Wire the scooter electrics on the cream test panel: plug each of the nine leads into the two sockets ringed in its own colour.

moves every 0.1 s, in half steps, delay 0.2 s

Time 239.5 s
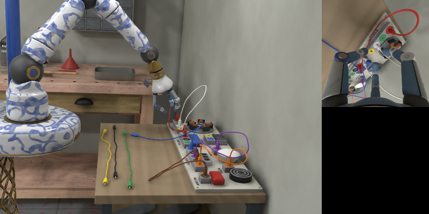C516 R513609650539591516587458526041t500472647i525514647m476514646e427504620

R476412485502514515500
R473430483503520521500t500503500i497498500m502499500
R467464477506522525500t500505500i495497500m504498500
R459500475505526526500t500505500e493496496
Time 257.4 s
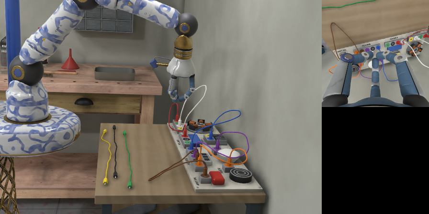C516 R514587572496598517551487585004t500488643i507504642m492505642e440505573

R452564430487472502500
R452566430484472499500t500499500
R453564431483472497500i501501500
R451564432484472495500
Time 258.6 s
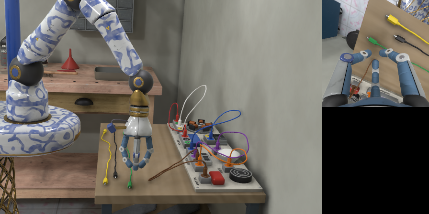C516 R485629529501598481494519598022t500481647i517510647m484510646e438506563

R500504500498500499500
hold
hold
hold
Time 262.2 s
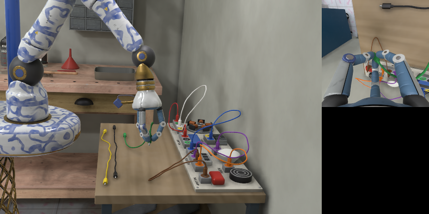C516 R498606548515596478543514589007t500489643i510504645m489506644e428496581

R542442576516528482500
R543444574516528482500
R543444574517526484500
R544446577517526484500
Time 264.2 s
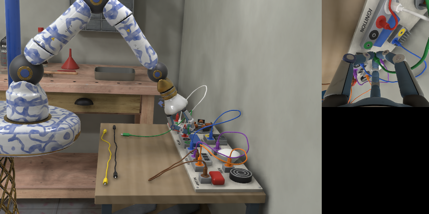C516 R531623606552585505585448509007t500489644i510505645m490506644e445510597

Rt500508496
R501500498i472493480m528491480
hold
hold
hold
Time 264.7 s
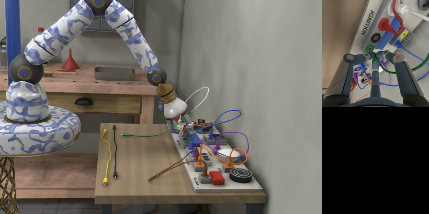C516 R531625606552585506585448509007t500489644i509505645m490506644e446510597

Rt500507496
hold
R497502501m528492480
R496508502503500507500i471493480
R496514502505500510500t500507497
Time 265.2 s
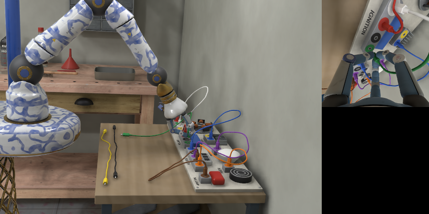C516 R531625606552585506585448509007t500489644i509505645m490506644e446510597

R500514500i472494481
R503510495501500503500
R504508498
R500508500t500506497
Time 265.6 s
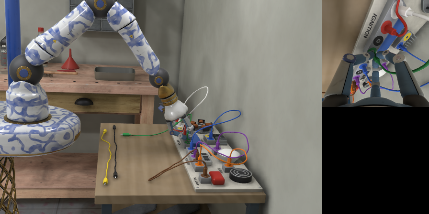C516 R531628606548588507587452508007t500489644i509505645m490507644e448512595

R497510501
R497512501
R500512500i472494481m527492481
hold
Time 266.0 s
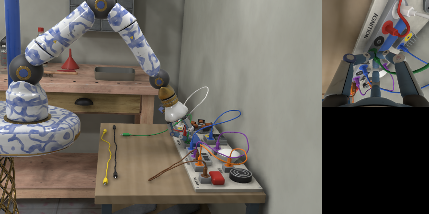C516 R531629606548587507587452508007t500489643i510506645m490507644e449513595

Ri471494481
Rt500504498
Rt500509495i465488470m535486470
R503514499t500513493i462486465m538483465
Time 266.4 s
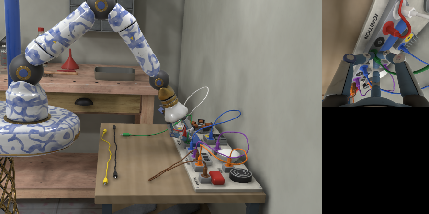C516 R531629606548587507587452508007t500490643i509507645m490508644e449513595

R503520499i461485464m538483464
R502522501i462486467m536484467
R500524500i463487468m535485469
R500518500t500520486i469480471m531479472
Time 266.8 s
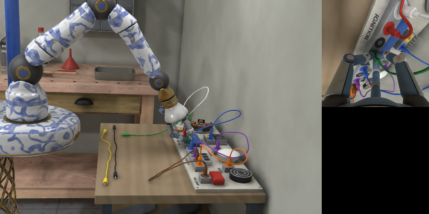C516 R531631606548588507587452508006t500491642i509507644m491508644e450514595

R501518498m531479472
hold
R503518499
hold
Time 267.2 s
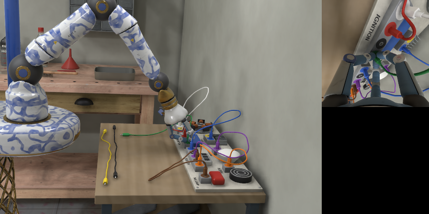C516 R531631606548587508587451508005t500492641i509507644m490508644e450514594

hold
hold
R500508500
R500502500t500514491i474484480m525484481
R500502500t500505497i490494495m510494495
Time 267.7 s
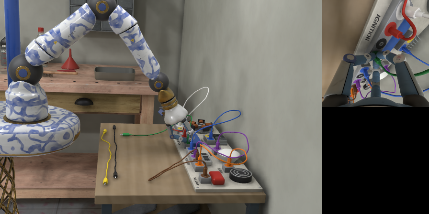C516 R531631606548587508587451508005t500492641i509506644m490508644e450514594

Rt500500499i500501500m500501500
Rt500499500i501501500m500501500
Rm500501499
R500502500
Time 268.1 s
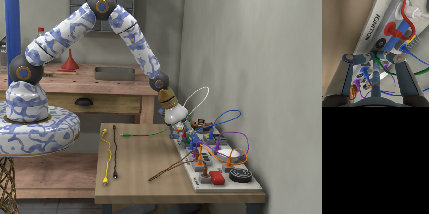C516 R531631606548588507587452508009t500490641i511508645m488509645e450514595

R500500500t500498500i500500499m500500499
R498494499
R496486500t500497500i501501499m499500499
R482472498t500488503i511506500m491503501
R469458497t500486504i515507500m487505501
R458444495t500487504i514507501m487505501
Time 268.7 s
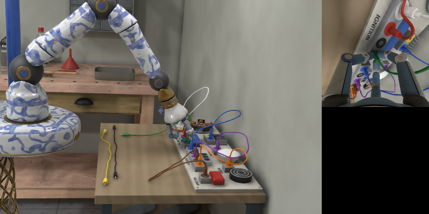C516 R530629605548588507587452508014t500488641i513509645m486510644e448512594

R454434495t500492503i506503502m493503502
R460418496m498501501
R468404499i499499501
R471400501499500506500t500499500m501499500
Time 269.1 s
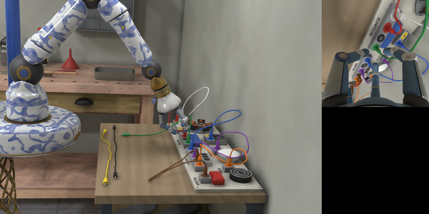C516 R521616604548587507587452508043t500473646i526515646m474515646e435501594

R471402508498498511500t500499500
R463424522496496518500
R453452534494494525500t500502500i498499500m502499500
R444498545494494529500t500508500i493496500m507496500e490498524
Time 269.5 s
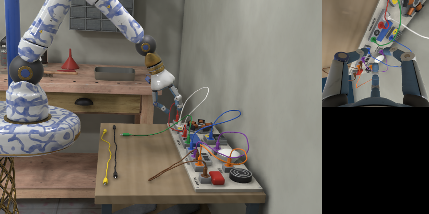C516 R514595606543590507589456509042t500471646i525515647m474515646e420493594

R436534550493494531500t500502499i496498499m503498499
R435560552492494532500t500512495i483490493m516491493
R437570548494494532500t500503500i497498500m502499500
R437574548494494532500t500501502i499499502m501500502
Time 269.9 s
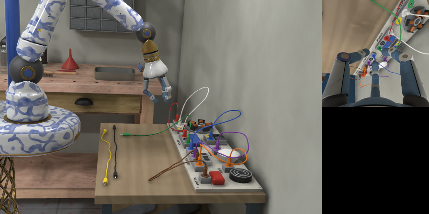C516 R501597615523597504596476515032t500476646i520512646m479512646e420494600

R437574548494494532500t500499503i503502503m498501503
R439576549494494532500t500506498i491495496m508495497
R444574545494494532500t500519491i476486485m524486486
R450574539495494527500t500503499i497498499m503498499
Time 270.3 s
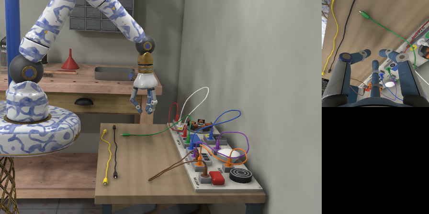C516 R486614626500600500598500520024t500480647i517509646m483510646e429500608

R460572530496496521500t500494503i509505505m492504504
R477554519498496515500
R490534508
R496516502501500503500m498502501
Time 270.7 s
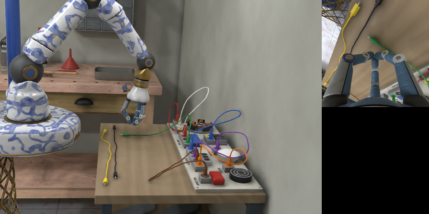C516 R476629633481598495595520524013t500484645i512506645m488506645e438509615

hold
hold
hold
hold
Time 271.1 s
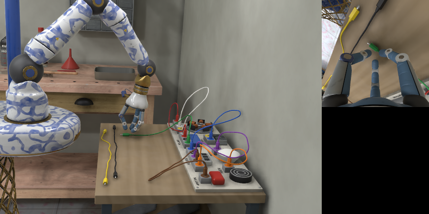C516 R475632634479598495595522524022t500481646i516509647m484509646e440511616

R493504503501514498500
R488508509501528498500
R489512507500520500500
R493516503500508500500
R496520500
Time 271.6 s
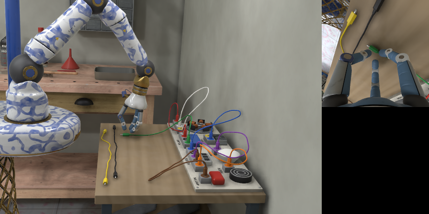C516 R474634635479598498597521512022t500481646i516509647m484509646e439511616

R497520498
R494512499
R491506499
R489506498t500499501
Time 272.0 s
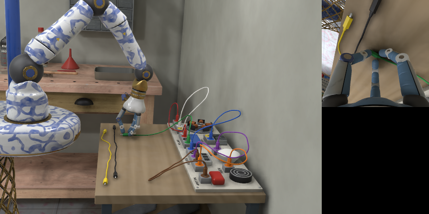C516 R473637635479598498597521511021t500482646i516509647m484509646e441512617

R489506498t500499502i497499500m502499501
R489508498500500504500t500501502i495498500m504498501
R494510499498500511500t500497501m504498500
R496510500499500513500i495497500m505497500
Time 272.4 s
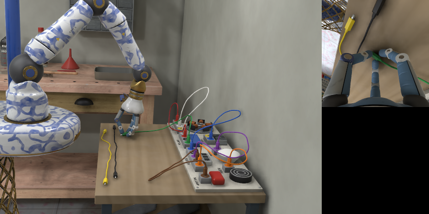C516 R470638635478598498597522511018t500484645i515509647m484509647e441512617

R493510500499500513500i495497500m501500500
R491504499498498511500t500503499i496498498m504498498
R494494499499498506500t500508497i494497496m507497496
R497478498t500509497i493496496m508496496
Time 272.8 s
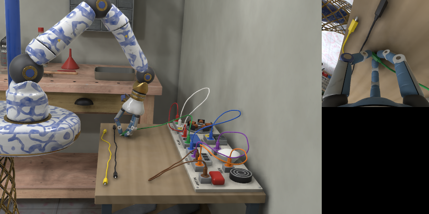C516 R469638635470595497595530511014t500481646i511506647m488506647e443515617

R498466499i492495495m509495495
R498474499t500505498i491495495m510494495
R500490500t500506497i489495494m511494494
Ri488495493m512493493
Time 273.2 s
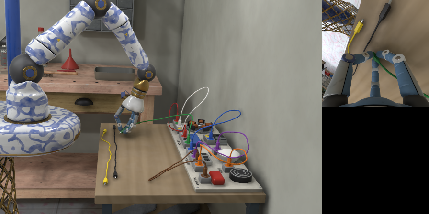C516 R468633635468595497594532511009t500486645i510505646m489506646e441512616

Rt500508496i487494493
R500498500t500509496i487494492m514493492
R506484501503498499500t500509495i486494492m515492491
R513468506508494495500t500510495i485493491m516492490
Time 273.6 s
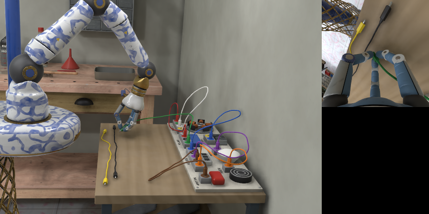C516 R469633635468595497594532511008t500487645i510504645m489505646e441512616

R526446511514488490500t500511494i484493490m517491489
R539426520517482487500i483492489
R552418525519480484500t500512493m518490488
R560418528519480481500t500513493i482491488m519489487
